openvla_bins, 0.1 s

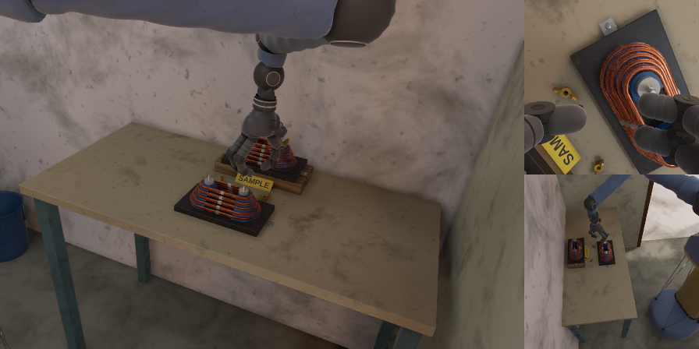R -19 -9 1145, -14 90 42, -78 17 -60, 40, tips 0 -32 159, 15 30 160, -15 31 160. Base. Camera 702, 9 -86 -51

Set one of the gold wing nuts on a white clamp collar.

135 129 138 127 158 142 69 128 128 128 128 128 128 128 128 128 128 128 128
